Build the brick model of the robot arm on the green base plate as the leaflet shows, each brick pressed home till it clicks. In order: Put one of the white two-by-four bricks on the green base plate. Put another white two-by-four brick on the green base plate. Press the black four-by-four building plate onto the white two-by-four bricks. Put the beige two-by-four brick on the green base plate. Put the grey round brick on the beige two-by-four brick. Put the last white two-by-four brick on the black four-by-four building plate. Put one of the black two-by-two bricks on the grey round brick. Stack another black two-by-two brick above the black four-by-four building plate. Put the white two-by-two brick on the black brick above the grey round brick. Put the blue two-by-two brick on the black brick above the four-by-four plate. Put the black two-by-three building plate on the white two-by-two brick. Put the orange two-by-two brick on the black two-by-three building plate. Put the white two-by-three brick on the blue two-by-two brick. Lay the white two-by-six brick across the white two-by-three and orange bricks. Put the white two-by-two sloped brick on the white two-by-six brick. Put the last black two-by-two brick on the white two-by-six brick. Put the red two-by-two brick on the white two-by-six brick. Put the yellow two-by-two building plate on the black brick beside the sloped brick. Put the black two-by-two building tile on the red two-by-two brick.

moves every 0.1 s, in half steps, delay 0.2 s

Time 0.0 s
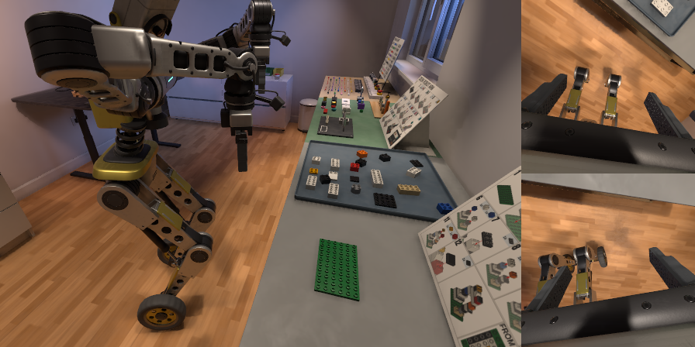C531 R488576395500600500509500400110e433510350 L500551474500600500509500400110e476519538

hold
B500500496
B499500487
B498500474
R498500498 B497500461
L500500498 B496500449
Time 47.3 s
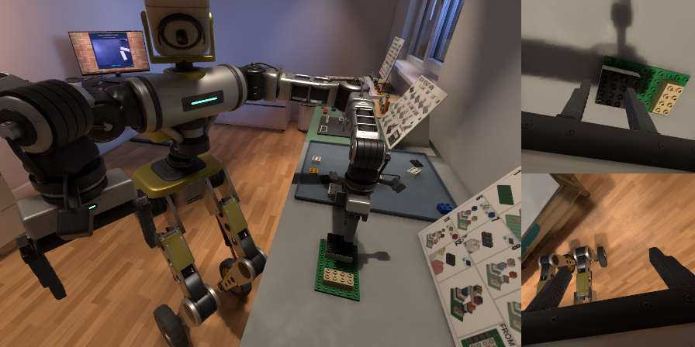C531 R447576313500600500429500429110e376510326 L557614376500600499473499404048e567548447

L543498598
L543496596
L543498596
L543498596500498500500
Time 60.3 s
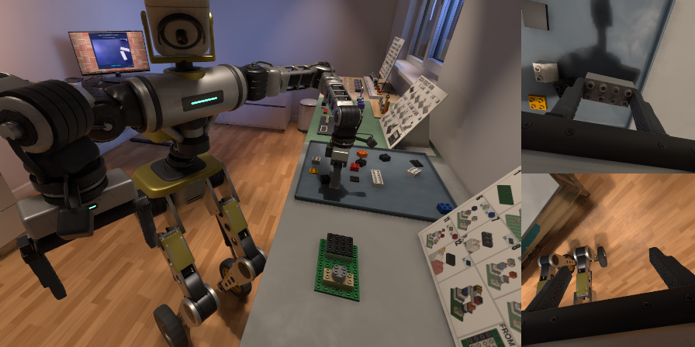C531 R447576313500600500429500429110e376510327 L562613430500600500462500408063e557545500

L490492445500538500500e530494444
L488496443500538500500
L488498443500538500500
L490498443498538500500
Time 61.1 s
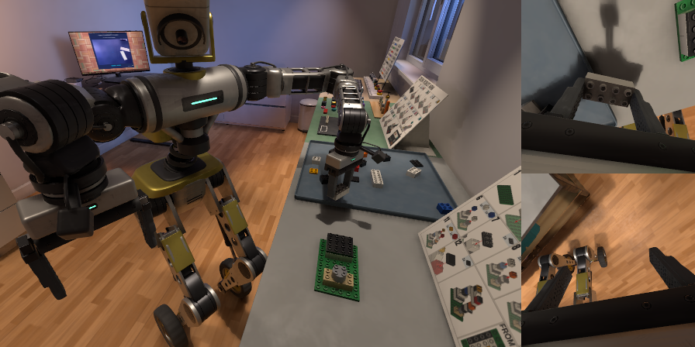C531 R447576313500600500429500429110e376510327 L557610406500600500418500443063e567545476

L490498443500538500500e509492439
L488498443500538500500
L488496443498538500500
L490496443498538500500
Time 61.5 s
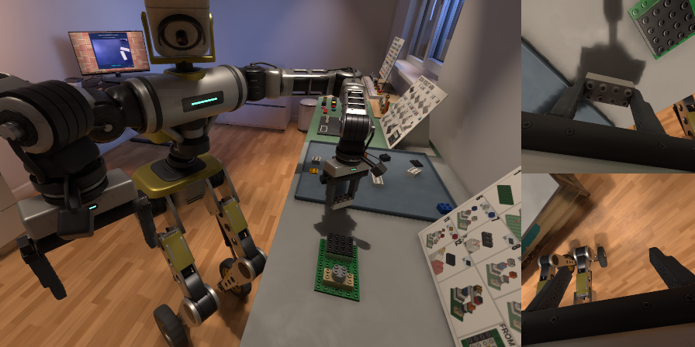C531 R447576313500600500429500429110e376511327 L555609393500600501405500468063e569544463

L490498443500536500500
L488498443500536500500
L488500443500538500500
L490504443498538498500
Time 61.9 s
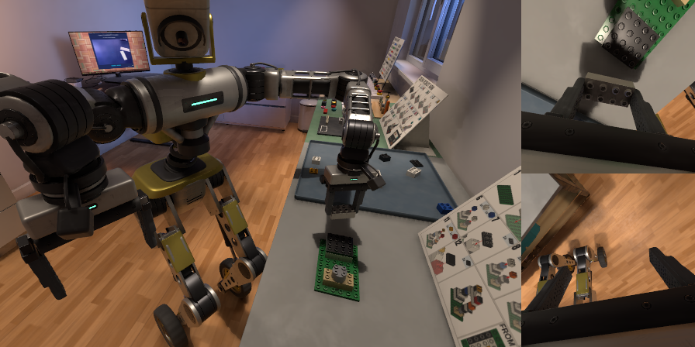C531 R447576313500600500429500429110e376511327 L553609381500600501400500495063e568544450

L490514447498538498500
L491524455500536500500
L495530472500524500500
L499530488
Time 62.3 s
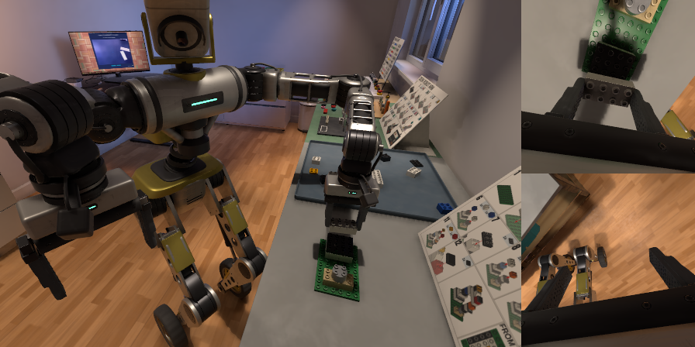C531 R447576313500600500429500429110e376511327 L551612369500600501403500524063e566546439

L500520498
L500508500500500500500
hold
hold
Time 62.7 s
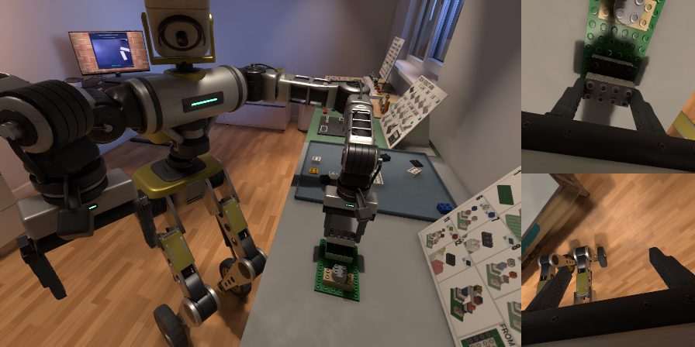C531 R447576313500600500429500429110e376511327 L550616368500600500404500528063e565549437

L500504500
L500510500
L500512500
L500508500
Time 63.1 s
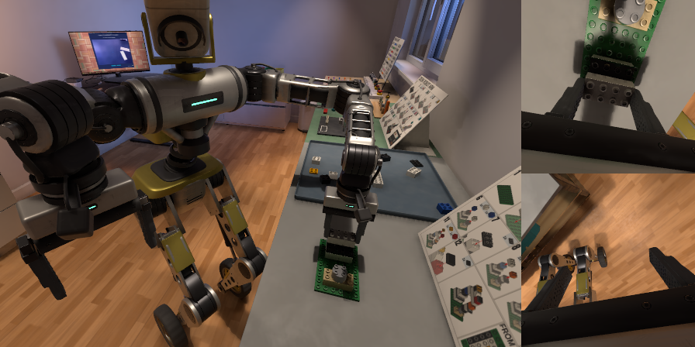C531 R447576313500600500429500429110e376511327 L550617368500600500404500528063e565549437

L500512500
L500520500e497504494
L500526500e497504494
L500532500
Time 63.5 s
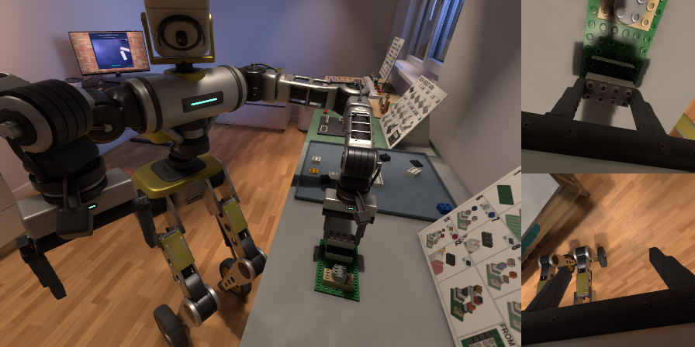C531 R446575313500600500429500429110e376510327 L550618368500600500404500528063e565549437

hold
L500524502
hold
hold
L500512502
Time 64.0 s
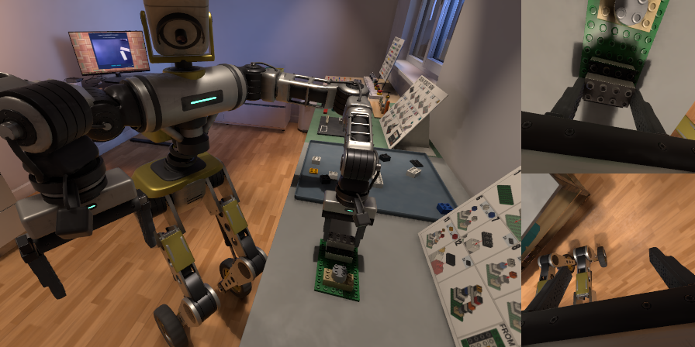C531 R446576313500600500429500429110e376510326 L550619368500600500404500528063e565549436

L500502502
L500500502
L500500500500500500514
L500500500500500500512
hold
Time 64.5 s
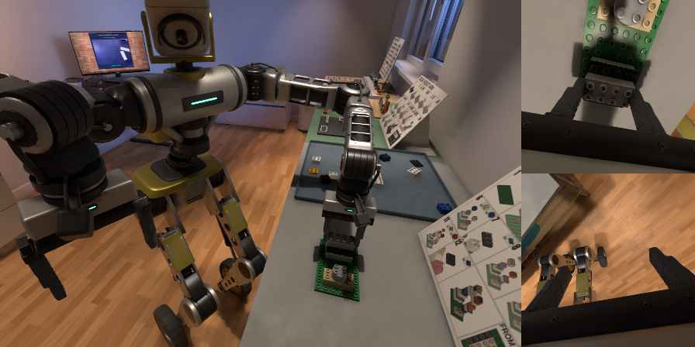C531 R447576313500600500429500429110e376510327 L550619368500600500404500528067e565549437

hold
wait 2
L500476502
L505452508
L519450528500496500500
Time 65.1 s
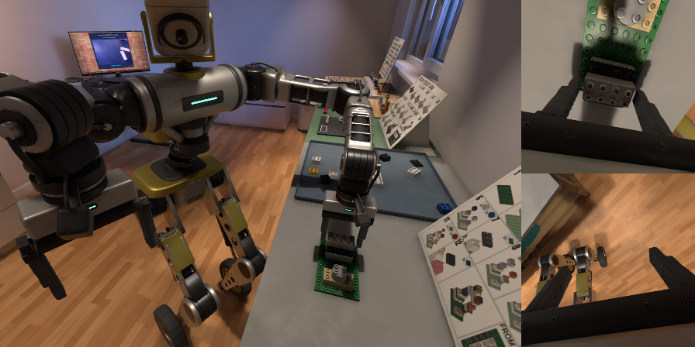C531 R447576313500600500429500429110e376510327 L550617368500600500404500528075e565549437

L536466554502492500473
L550484575500490500500
L556498586500490502500e514490591
L558504592500490502500
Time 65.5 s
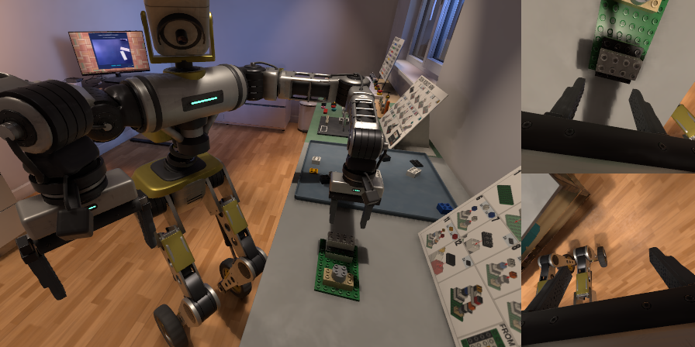C531 R447576313500600500429500429110e376510327 L557609378501600500403501523048e568545449

L560502592500488500500
L560502592500488500500
L558504590502490500500
L560504590502490500500
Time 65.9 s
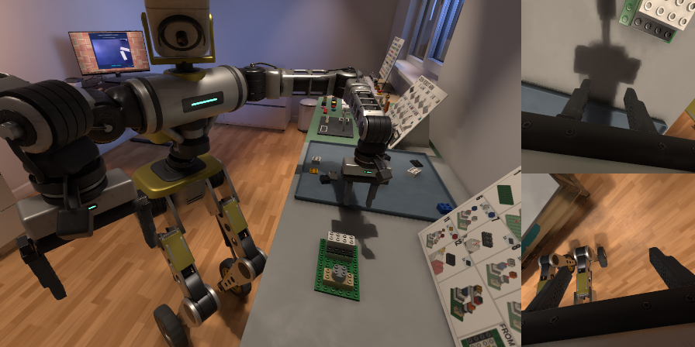C531 R447576313500600500429500429110e376511327 L570610398500600500401500515048e568544470

L560504592500488500500
L560502592500488500500e478492573
L560502592500488500500
L560502590500490500500
